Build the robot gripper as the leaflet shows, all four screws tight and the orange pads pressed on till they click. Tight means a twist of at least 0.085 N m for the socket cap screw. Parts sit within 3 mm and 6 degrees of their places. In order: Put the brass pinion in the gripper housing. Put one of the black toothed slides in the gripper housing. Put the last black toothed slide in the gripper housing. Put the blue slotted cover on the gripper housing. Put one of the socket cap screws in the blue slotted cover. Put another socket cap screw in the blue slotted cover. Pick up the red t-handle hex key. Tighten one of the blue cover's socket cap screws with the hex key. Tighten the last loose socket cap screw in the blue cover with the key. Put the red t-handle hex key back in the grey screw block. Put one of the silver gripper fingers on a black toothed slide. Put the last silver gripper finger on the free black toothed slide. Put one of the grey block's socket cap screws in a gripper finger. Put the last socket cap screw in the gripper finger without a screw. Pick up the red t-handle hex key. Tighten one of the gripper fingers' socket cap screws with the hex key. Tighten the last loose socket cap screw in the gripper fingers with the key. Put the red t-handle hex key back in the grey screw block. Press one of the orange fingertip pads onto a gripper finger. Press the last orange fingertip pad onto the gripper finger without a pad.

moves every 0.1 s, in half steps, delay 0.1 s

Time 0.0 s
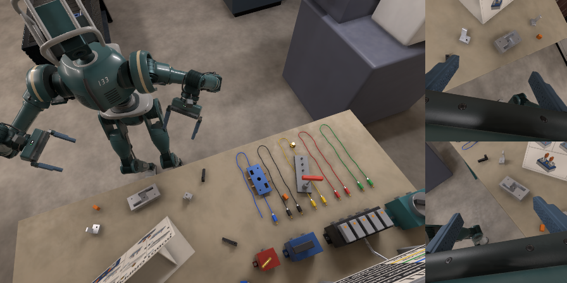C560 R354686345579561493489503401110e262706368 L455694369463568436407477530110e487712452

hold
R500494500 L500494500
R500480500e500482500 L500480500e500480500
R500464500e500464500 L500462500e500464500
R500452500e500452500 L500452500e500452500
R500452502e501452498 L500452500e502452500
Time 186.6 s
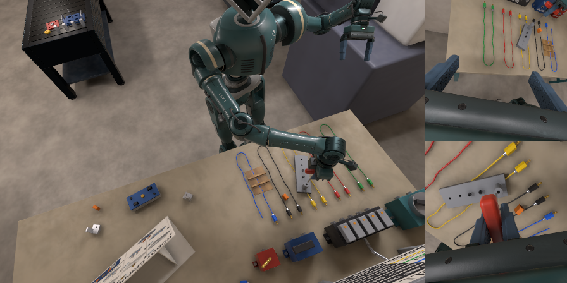C560 R586722333501600499492499400016e516674361 L640680443494568427404477487110e632699533

hold
hold
R500504498
R499508496
R499510494
R499508494
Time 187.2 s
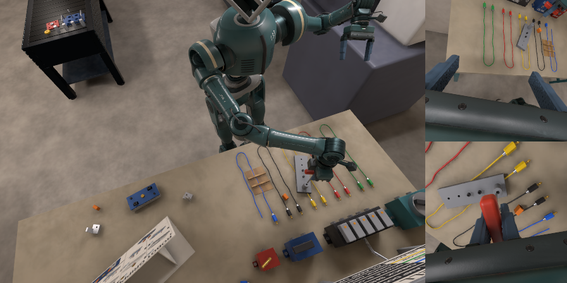C560 R586723332501600499492500400016e516674361 L640680443494568426404477487110e632699533

R501508496
R501510498500502500500
R500510498
R500510498
R500510500
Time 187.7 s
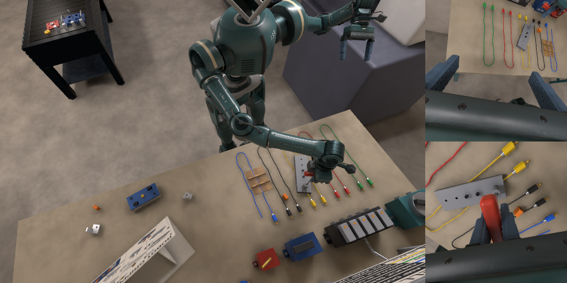C560 R586726331501600500491500400016e517675361 L640680443494568426404477487110e632699533

R500510500
hold
hold
hold
R500516500
R500534500
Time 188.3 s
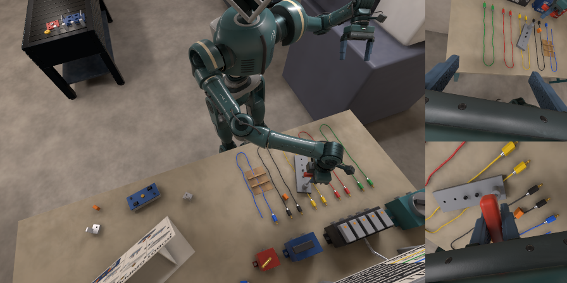C560 R586727331501600500491500400016e517676361 L640680443494568426404477487110e632699533

R500544500
R500538500
R500522500
hold
hold
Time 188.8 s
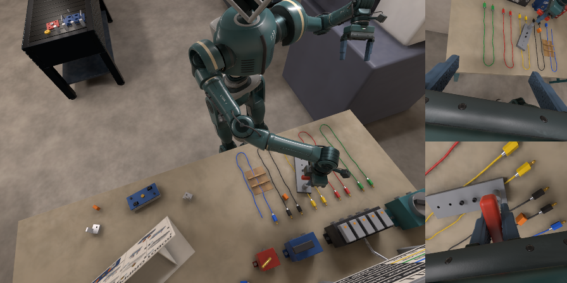C560 R586736331501600500491500400016e517679362 L640680443494568426404477487110e632699533

R500502500500500500515
R500502500500500500513
hold
hold
hold
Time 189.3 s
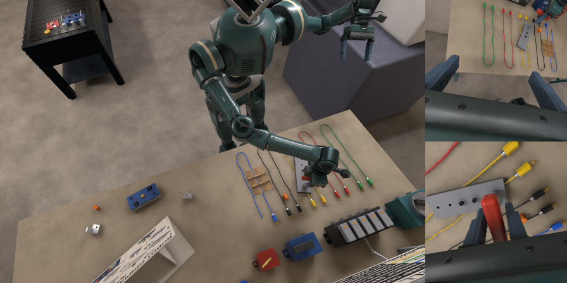C560 R586736331501600500491500400029e517680362 L640680443494568426404477487110e632699533

hold
hold
R500474500
R500446500
R498422500
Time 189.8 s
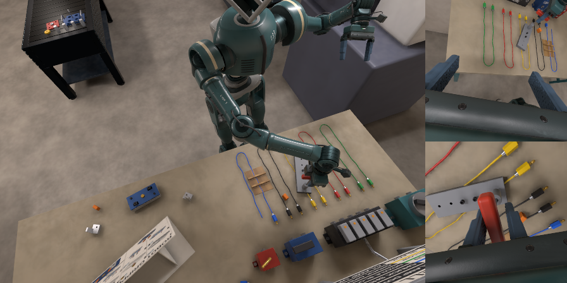C560 R586733331501600499491499400029e517679362 L640680443494568426404477487110e632699533

R490414502
R462420503
R429434503
R400460504
R388482505
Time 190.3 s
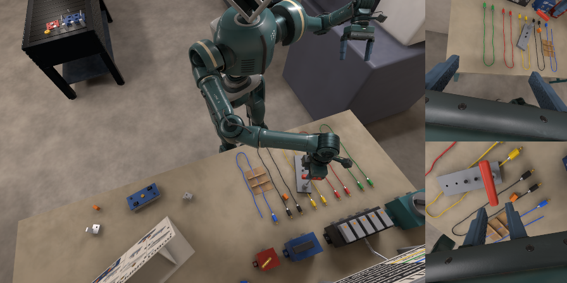C560 R576713332501600499491499400029e508671357 L640680443494568426404477487110e632699533

R382502506502500501500
R383516508
R393538508
R406550505
R431550505
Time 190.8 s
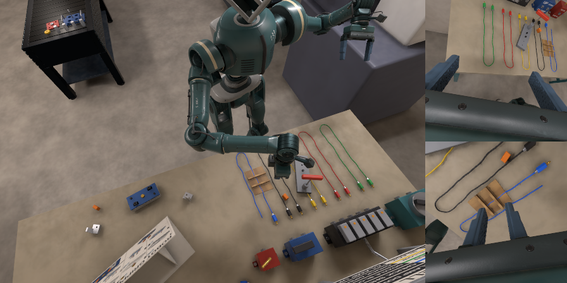C560 R547717333501600499491499400029e478675352 L640680443494567426404477487110e632699533

R453538503
R478520501
R492508500
hold
hold
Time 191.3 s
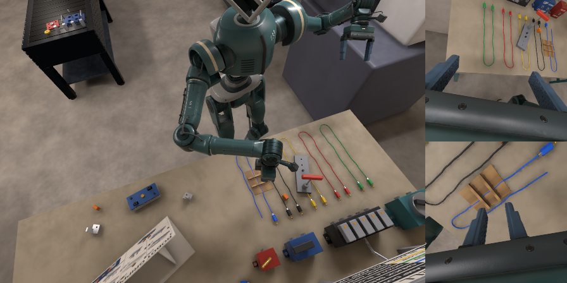C560 R539723334501600500491500400029e467678354 L640680443494568426404477487110e632699533

hold
B499497500
B497491501
B495483501
B494477501
B493472502
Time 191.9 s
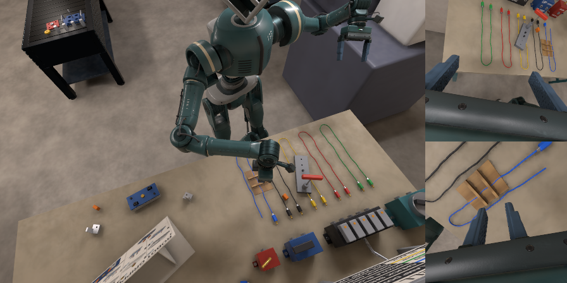C560 R535723332500600500491500400029e464678353 L636680442494567426404477486110e629699532

B491468502
B490465502
B490464502
B490465503
B491467503
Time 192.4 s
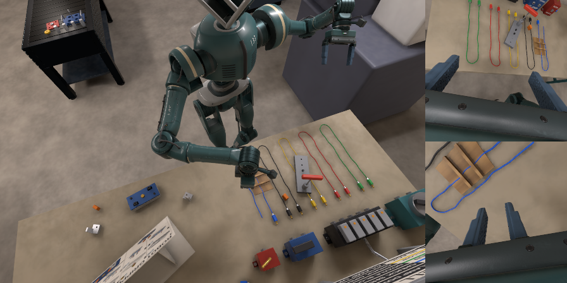C560 R518723327501600500492500400029e448678347 L618680437495568426404477486110e612699527

B492469502
B493473501
B494479501
B496485501
B498492501
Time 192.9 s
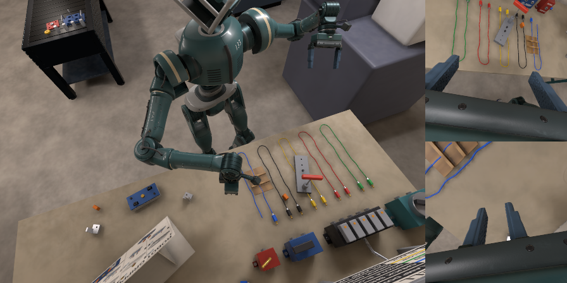C560 R505723322501600500492500400029e434678342 L605680433496568426404477485110e597699523

hold
hold
hold
hold
hold
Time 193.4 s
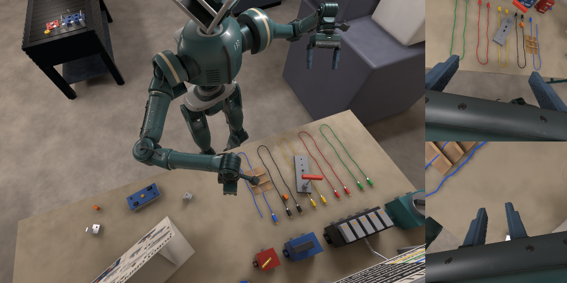C560 R505723322501600500493500400029e432678341 L604680433496568426404477485110e595699522

hold
hold
R484506500500518500504
R467512498500540500500
R446520497500564500500
R432526498500578498500
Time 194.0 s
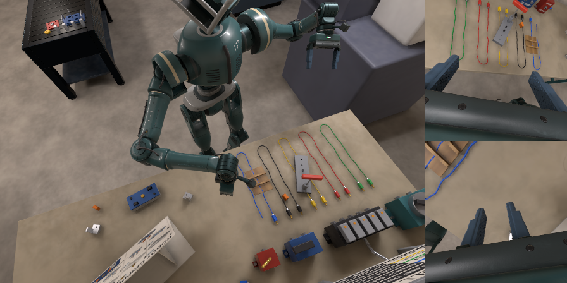C560 R503724322500600500484500401033e429679342 L604680433495568426404477485110e594699522

R423530498500588498500
R421528499502592500500
R421528497502594500505
R421530497500594500503
R419530497500596500500
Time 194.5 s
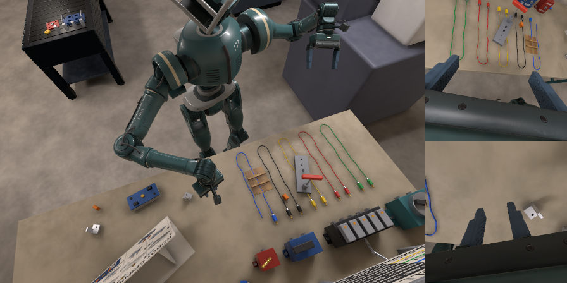C560 R484731321501600500422501438034e411680348 L604680433495568426404477485110e594699522

R421528499500594500500
R425528498500588500500
R431524496500580498500
R446518497500562498500
R465512498500542500500
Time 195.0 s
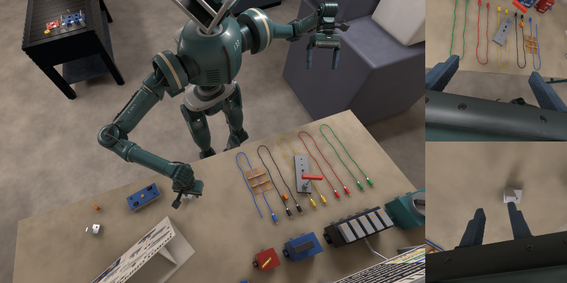C560 R463739320501600499403501522036e396677357 L604680433495568426404477485110e594699522

R484508500502522500505
hold
hold
R500500502500500502497
hold
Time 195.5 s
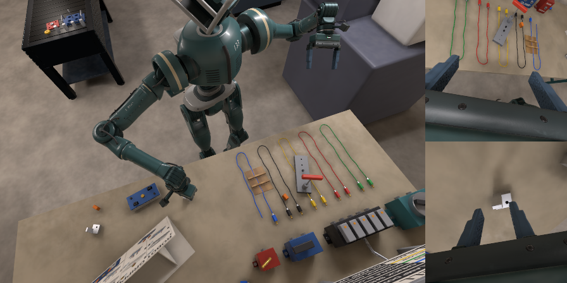C560 R458741320501600500409501542041e393675359 L604680433496568426404477485110e594699522

hold
hold
R500520500
R499540502500498500500
R499544502
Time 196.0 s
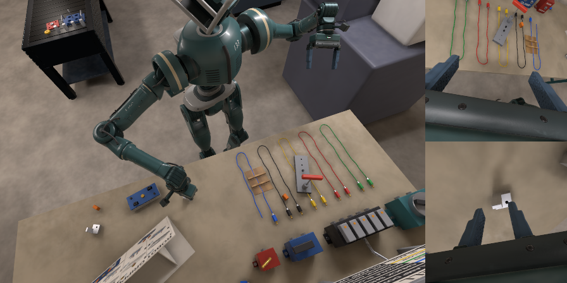C560 R458742320500600500409501542038e394676359 L604680433496568426404477485110e594699522

R498534500
R500520500
hold
hold
R500498500498500500462
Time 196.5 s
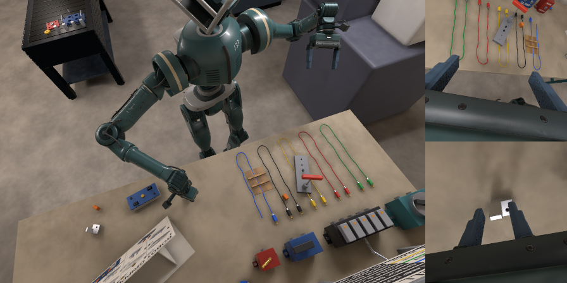C560 R458749320500600500409500541038e394678359 L604680433496568426404477485110e594699522

hold
R500500500
hold
hold
hold
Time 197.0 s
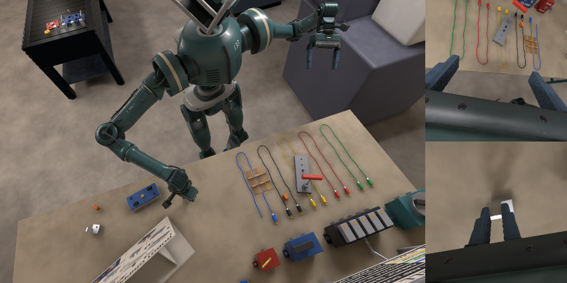C560 R457749320500600499409501541017e394678359 L604680433496568426404477485110e594699522

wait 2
R498482500
R494460501500494500500
R479442499500472500500
R459434500500448500500
R440428500500424500500
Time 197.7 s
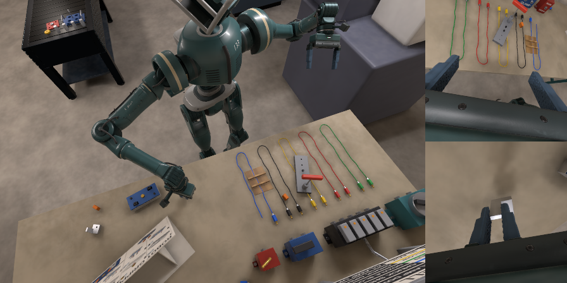C560 R455741320500600499404501529017e392675360 L604680433496568426404477485110e594699522

R428428501500410500500
R422444501500402502500
R422462501500398502500
R422480501500398502500
R419494499500398502500e472468544
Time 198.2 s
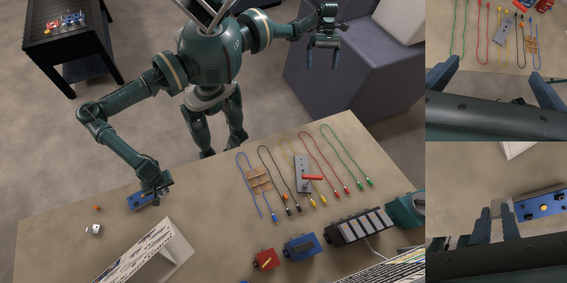C560 R436726320501600499414500448017e382662371 L604680433496568426404477485110e594699522

R420504501500400502500
R421506499500398500500
R422512501500398502500
R422518501500398502500
R424524500500402502500
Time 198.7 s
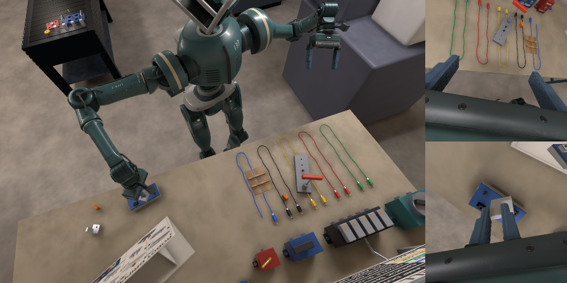C560 R415728320501600500488500401017e376654381 L604680433496568426404477485110e594699522

R430524501500412500500
R447520501498430500500e494498516
R463516501499450502500
R481508498499474502500
hold
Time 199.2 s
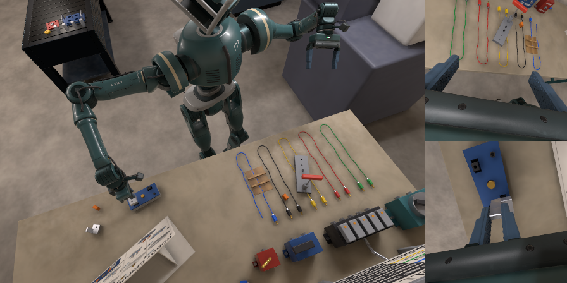C560 R401733320501600499549499413017e374652386 L604680433496568426404477485110e595699522

R500500500500498500500
hold
hold
hold
R500504502
R500508502502500500500
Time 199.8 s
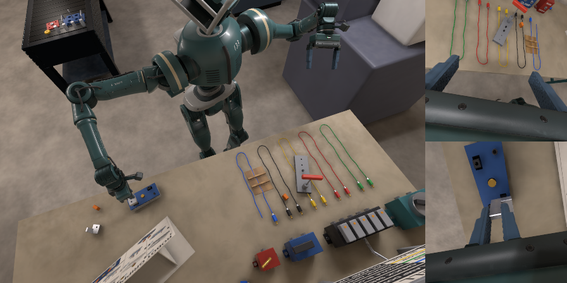C560 R401734320501600499550499413017e374652386 L604680433496568426404477485110e595699522

R503512503501500498500
R502512501
R500512502
R500510502
R500510502
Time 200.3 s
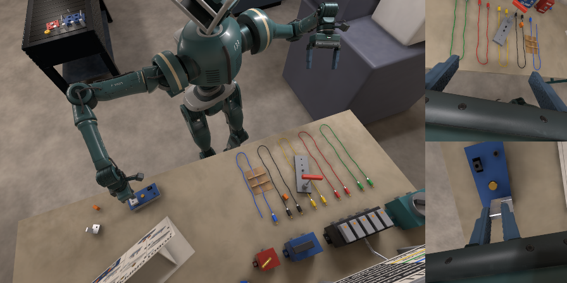C560 R401737320502600500550499413017e374652385 L604680433496568426404477485110e595699522

R500510500
R500512500
R500512500
R500512500
R500510500
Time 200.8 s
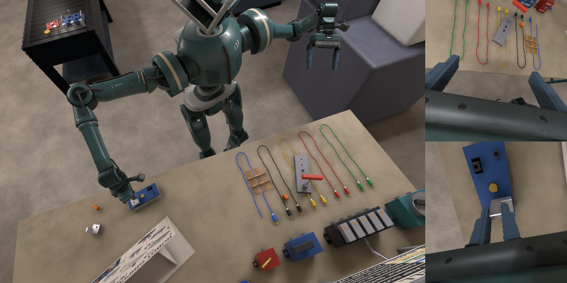C560 R401739321502600500550499413017e375653384 L604680433496568426404477485110e595699522

R500510500
R500510500
hold
R500508500
R500500500
